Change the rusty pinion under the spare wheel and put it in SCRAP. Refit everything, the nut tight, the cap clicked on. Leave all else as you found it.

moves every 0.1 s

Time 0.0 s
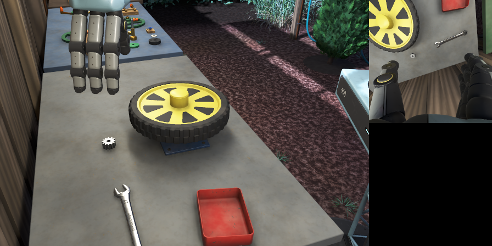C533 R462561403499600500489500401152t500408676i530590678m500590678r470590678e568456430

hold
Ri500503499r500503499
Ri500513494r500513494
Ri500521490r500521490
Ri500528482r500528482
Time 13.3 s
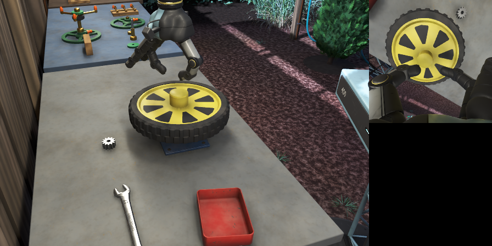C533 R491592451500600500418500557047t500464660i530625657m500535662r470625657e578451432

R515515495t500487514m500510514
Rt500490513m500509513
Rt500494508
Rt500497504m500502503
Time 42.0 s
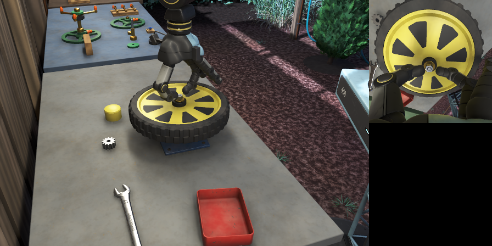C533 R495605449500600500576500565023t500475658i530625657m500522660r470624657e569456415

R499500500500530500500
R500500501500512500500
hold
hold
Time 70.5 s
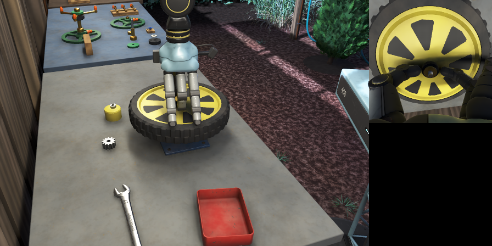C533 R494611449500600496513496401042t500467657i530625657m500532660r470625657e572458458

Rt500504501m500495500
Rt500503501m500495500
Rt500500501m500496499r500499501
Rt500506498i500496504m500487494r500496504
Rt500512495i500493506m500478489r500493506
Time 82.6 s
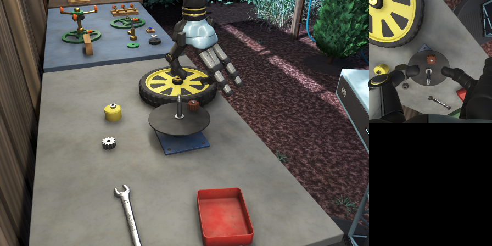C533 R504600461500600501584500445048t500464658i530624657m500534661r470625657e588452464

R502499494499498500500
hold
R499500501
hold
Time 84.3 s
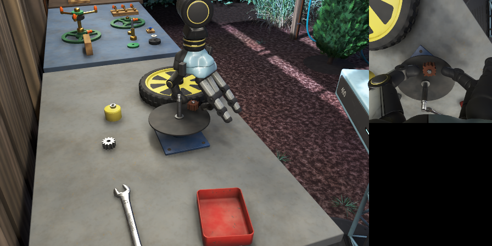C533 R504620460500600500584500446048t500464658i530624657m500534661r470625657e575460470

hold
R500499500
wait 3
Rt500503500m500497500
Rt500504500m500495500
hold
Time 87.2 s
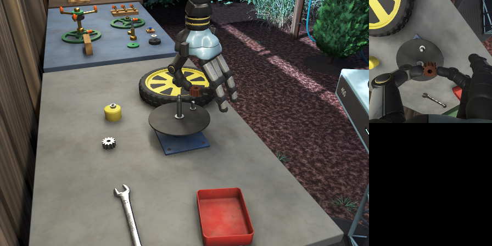C533 R506602448500600500584500446028t500472658i530598675m500523660r470598675e587451459

R509500438499502499500i500497501r500497501
R510506438499504498500
R510510438498507497500
R510513438497509496500
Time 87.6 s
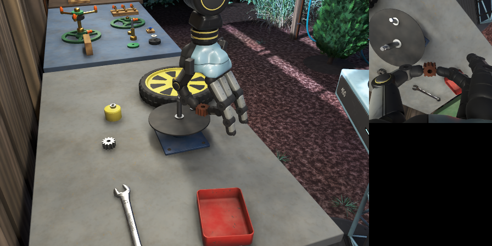C533 R510604422502600500581499441028t500472658i530594676m500523660r470595676e583451450

R509515440496510496500
R509516440496511496500
R510518440496511496500
R510519440496511496500
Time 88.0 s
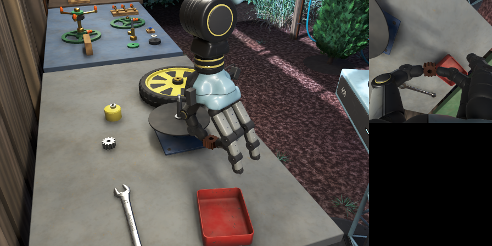C533 R514610397507600494571491430028t500472658i530594676m500523660r470595676e572455443

R509520442496510497500
R509520442496509497500
R508519447496508498500
R507516457497506498500
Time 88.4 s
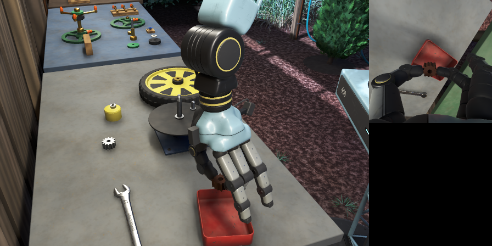C533 R517618374510599489560485422028t500472658i530594676m500523660r470595676e560461434

R505511473498504499500
R502505488
hold
hold
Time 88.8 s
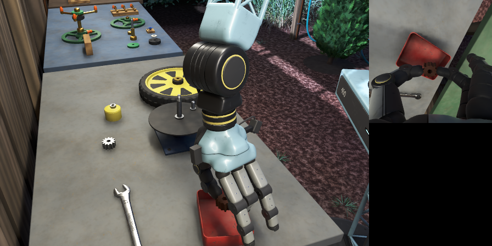C533 R518621367510599487557483420028t500472658i530594676m500523660r470595676e557463430

hold
hold
hold
hold
R502508501499498500500
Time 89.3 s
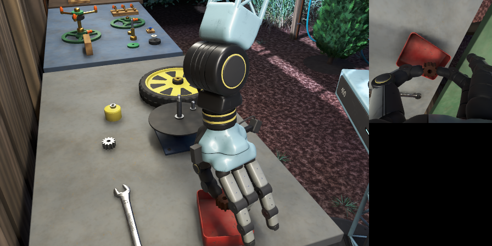C533 R518621367510599487557483420028t500472658i530594676m500523660r470595676e557463430

R504517502499496500500
R504524502499496500500
R502524501
R502520501
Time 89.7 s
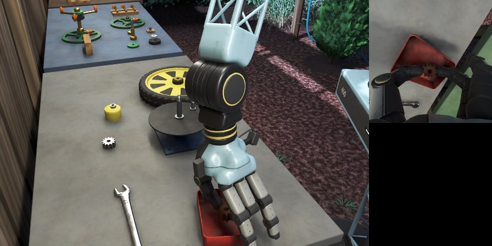C533 R520631367511598486561482423028t500472658i530594676m500523660r470595676e551467430

R501515501
R500508500
hold
hold
hold
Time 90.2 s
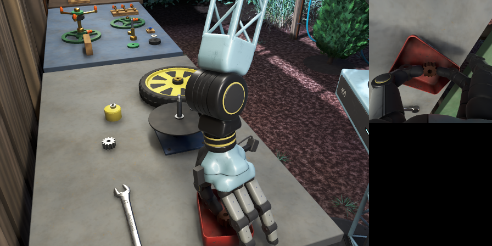C533 R520634367511598486561482423028t500472658i530594676m500523660r470595676e548470429

Rt500508496m500487494
R500498500t500500501m500499500
Rt500499500m500500501
R500497500m500500499
R500492501t500499499m500500499
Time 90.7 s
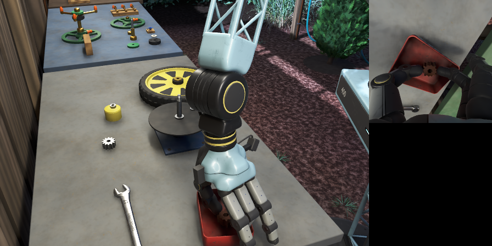C533 R520633367511598486561482423032t500470658i530594676m500525661r470595676e549469429

R500486501t500499499m500500499
R500481501t500496500m500503499
R498479502t500497500i500507497m500505500r500507497
R487479511t500498500i500517491r500517491
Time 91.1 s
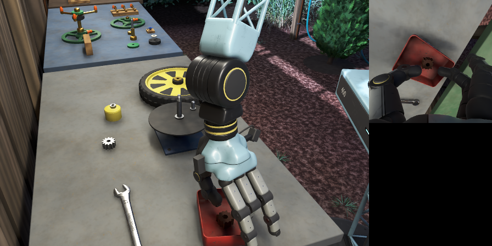C533 R519626368511598486561482423037t500467658i530595676m500527660r470596676e553465431

R475480522501500501500i500517491r500517491
R464487533502500501500t500501500i500516490m500501500r500516490
R458493538502500502500i500514489r500514489
R455498541502500502500i500512491r500512491
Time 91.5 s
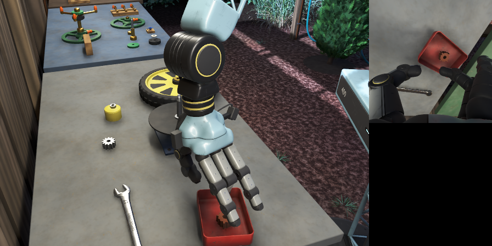C533 R507620379509599488561485422039t500467658i530615665m500530660r470615665e555465439

R454501542503500502500i500509493r500509493
R455503541503500502500i500505496r500505496
R455503540503500502500
R455504541503500503500e488512510
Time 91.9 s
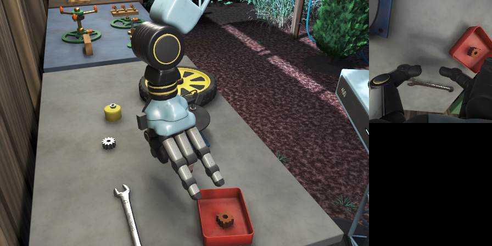C533 R488621396507599491562489422039t500468658i530623658m500530660r470624658e550470446

R455504540503500503500i500502498r500502498
R456506540504500503500r500502498
R455506541504500503500
R455507541503500503500
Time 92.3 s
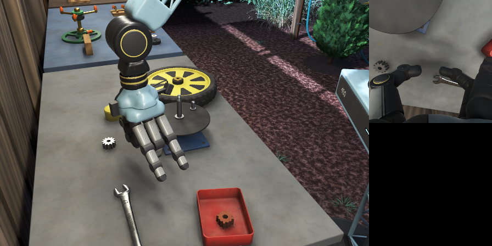C533 R470623413504600495562494422039t500468658i530623659m500530660r470623659e544476451

R455506540503500503500r500503497
R456507540
R458507538502500502500
R464507533502500502500
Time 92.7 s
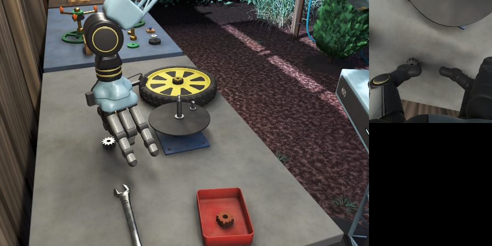C533 R452626430502600498562497422039t500468658i530623659m500530660r470623659e537486457

R472505525502500502500
R485502513
hold
R500500500
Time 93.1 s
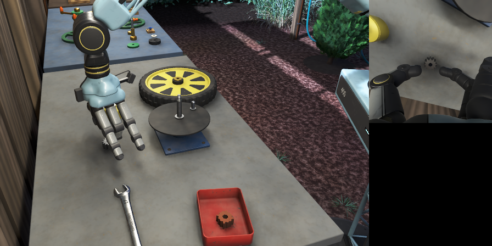C533 R445627437501600499562499422039t500468658i530623659m500530660r470622659e534490459

hold
hold
hold
hold
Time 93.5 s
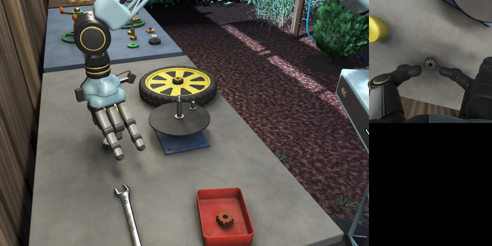C533 R445627437500600500562500422039t500468658i530623659m500530660r470622659e534490459

R499506498500512500500t500496500m500503500
R499512497500523500500m500504500
R499520497501524500500
R499523499501519501500
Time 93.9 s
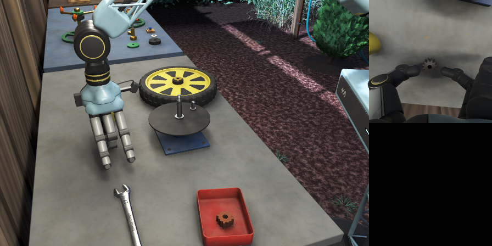C533 R444633436500600500539500408045t500465658i530623659m500533660r470622659e532491456

R500521499500511501500
R500515500500504500500
R501507500
R500503500
hold
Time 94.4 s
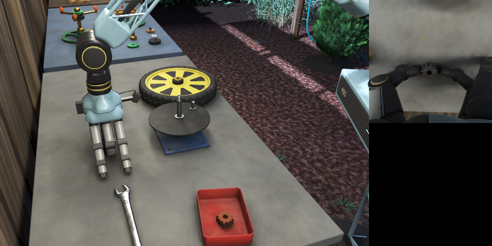C533 R444637436500600500533500406046t500464657i530623659m500534659r470622659e530494454

hold
Rt500499501
Rm500501502
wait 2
Rt500502500i500502498m500498501r500502498
Rt500504501m500496501
Rt500504500
Rm500496500
Rt500506500m500495500
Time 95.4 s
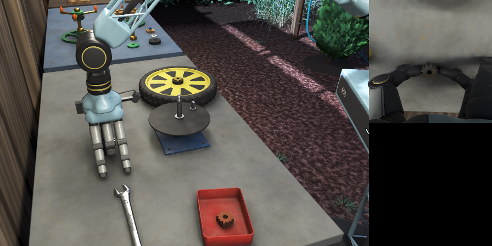C533 R444637435500600500533500406040t500467658i530622659m500530660r470622660e530494454

hold
Rm500496501
Rm500496501
Rt500500499i500502498m500497499
Rt500506497i500499501m500487495r500499500
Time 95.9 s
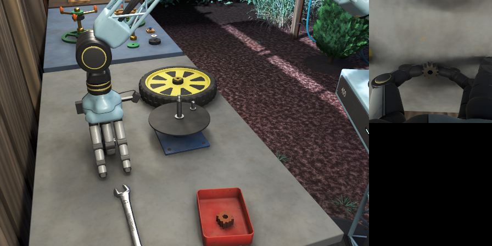C533 R444637436500600500533500406032t500471658i530622659m500526660r470622660e530494454

Rt500512494i500496504m500479489r500496503
Rt500514494i500492506m500477488r500493506
Rt500516493i500490507m500477488r500491507
Rt500516494i500492506r500491507
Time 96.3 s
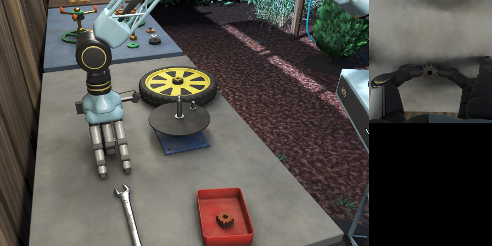C533 R444638435500600499533499406028t500471657i530618663m500523658r470618663e530494455

R500499501i500492506r500491507
R500494502i500492506
R500487502
R501482501502499501500i500492505m500476488r500495504
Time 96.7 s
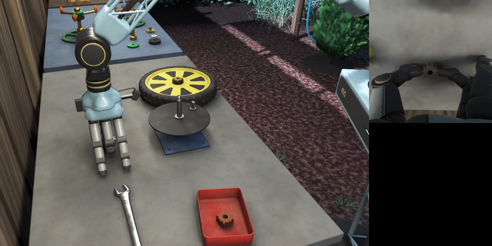C533 R444635436500600499533499406028t500472657i530611668m500524659r470610669e531493455

R506473502501497501500i500492505
R515462505501493500500
R526456512500490500500i500493504r500499500
R535455515500488500500
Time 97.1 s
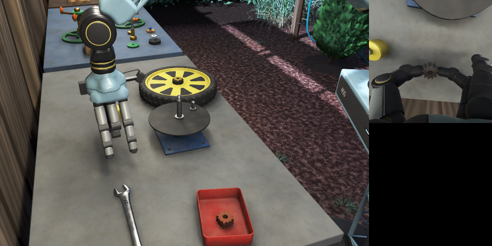C533 R450622438499600500541500409028t500472657i530603673m500524659r470608670e539483456

R542459518500486499500r500497501
R545462518500485499500i500497501r500495503
R548467520500484499500r500493504
R550470522499484499500
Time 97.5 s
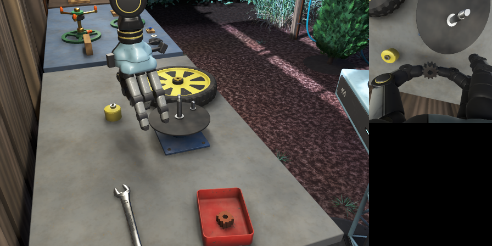C533 R467607445499600501559501419028t500472657i530598675m500524659r470603673e558468461

R553475522499484499500i500497501
R554480523499484499500
R555489523500485499500i500497501r500498501
R555499523500486499500
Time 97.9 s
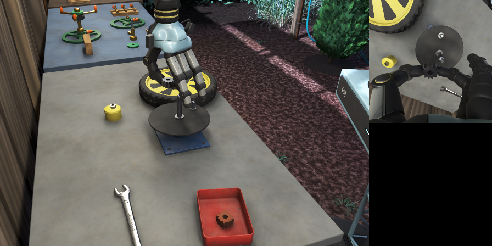C533 R489599454499600500575501434028t500472657i530596676m500524659r470599675e578456463

R547514519500488499500
R533529513500490499500
R517536506500493499500
R506532502
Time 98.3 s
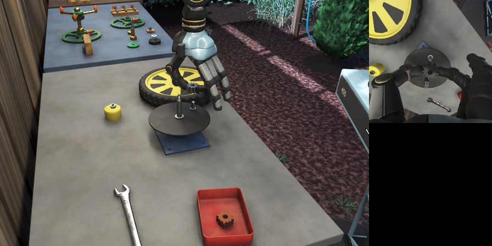C533 R504609459499600500584501446028t500472657i530595676m500524659r470598675e582456467

R501519501
R500508500
hold
hold
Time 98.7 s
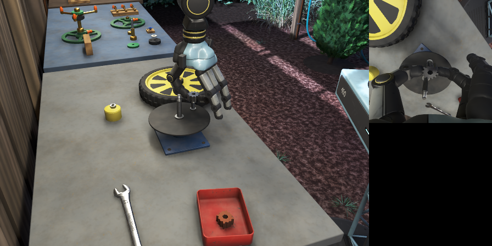C533 R504614460500600500584501446028t500472657i530595676m500524659r470598675e579458468

hold
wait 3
R499503500500499500500
R499507500500498499500
R499510500
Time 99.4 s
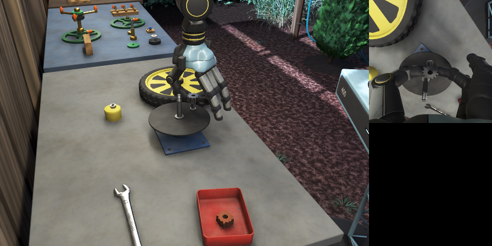C533 R504615460500600500585500448028t500472657i530595676m500524659r470598675e578459469

R499509500
R500506500
hold
hold
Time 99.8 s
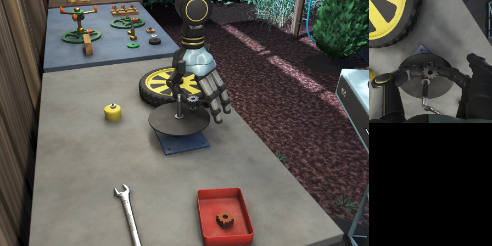C533 R504618460501600500585500448028t500472657i530595676m500524659r470598675e576460470

hold
R500505499
R500509499
R500511499
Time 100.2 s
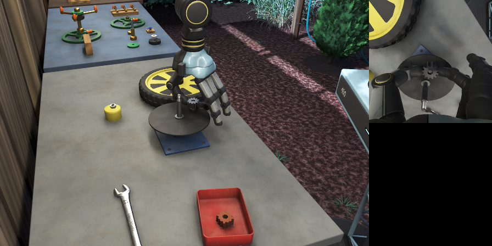C533 R504620460501600500585500448028t500472657i530595676m500524659r470598675e574461470

R500509499
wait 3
Rt500511495m500481491r500499500
R500501499t500504499m500493498
R500500499t500499500m500499500r500501500
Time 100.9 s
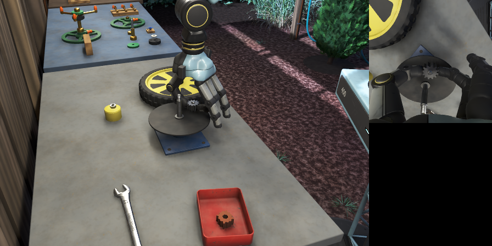C533 R504621460500600500585500448029t500472657i530595676m500524659r470597675e573462471

R500498499m500500501r500501500
R500493499t500499500m500501500
R499488499
R500482500t500497500m500502499
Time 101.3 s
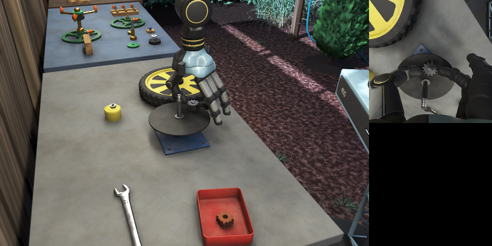C533 R503618459500600500585500448032t500470657i530595676m500526660r470599675e575460470

R500480502t500493500i500510495m500507499r500508495
R498477511500502500500i500519489m500508500r500514491
R495477522500505500500i500520489r500516490
R491484538499509499500i500519487r500516489
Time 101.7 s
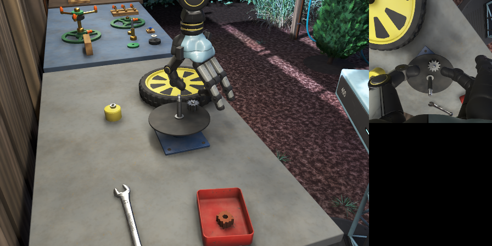C533 R502609465500600501583500444046t500464657i530613666m500533660r470612667e581457469

R488494551499513499500i500512491r500513490
R486504558499516499500t500500501i500509493r500509492
R487508559499516499500r500506495
R487510557499516499500
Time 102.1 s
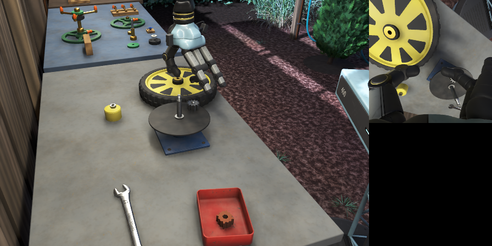C533 R497610488502600498569497428047t500464658i530624657m500534660r470624658e580462479

R488512558499516499500i500501499
R487513556499516499500
R488513553499514500500
R490512544500510500500
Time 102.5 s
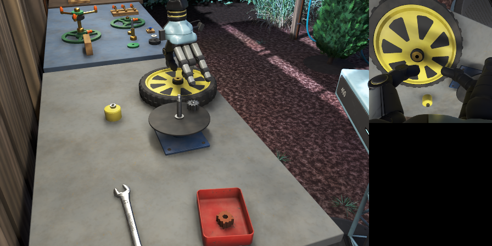C533 R492615511503600495552494415047t500464658i530625657m500534660r470624657e576471490

R493509533500506500500
R496505518501503500500
hold
hold
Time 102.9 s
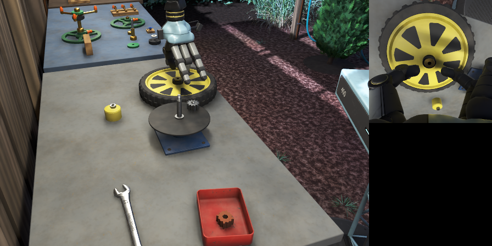C533 R491617517503600495549494413047t500464658i530625657m500534660r470624657e574475495

hold
hold
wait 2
R500508500
R499517501500501501500
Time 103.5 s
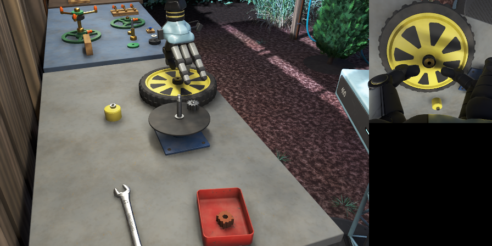C533 R491617517503600495549495413047t500464658i530625657m500534660r470624657e574475495

R499523501
R500522500
R501517500
R501512500
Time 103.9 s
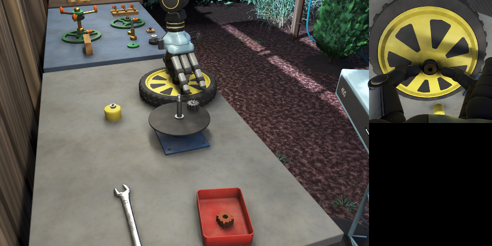C533 R491626517502600495548495412047t500464658i530625657m500534660r470624657e570479497

R500507500
hold
hold
Rt500499501
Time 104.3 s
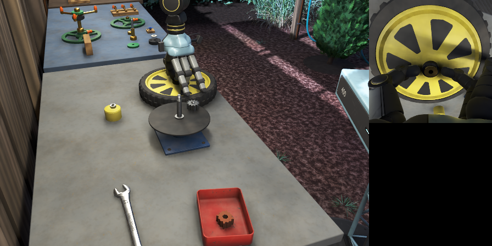C533 R491627518501600496548496412046t500465657i530625657m500534660r470624657e570480498

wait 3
Rt500505501m500497500
Rt500506501m500496501
Rt500506501m500496501
Rt500505501m500495501
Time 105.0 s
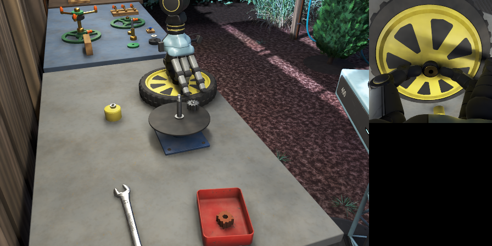C533 R490627518501600496548496412039t500469657i530625657m500531660r470624657e570480497

Rm500495500
Rt500498500m500499499
R501502499t500504498i500496503m500490495r500498501
Rt500510496i500493506m500481490r500495505
Rt500515494i500493506m500475487r500492506
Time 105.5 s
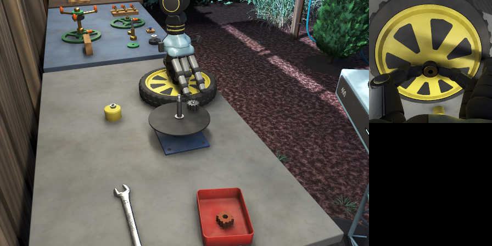C533 R491628517501600496548496412034t500470656i530622659m500527659r470623659e570480498

Ri500492506m500477489r500492506
Rt500516494i500492506m500476488r500492506
Rr500492506
Ri500492506r500492506
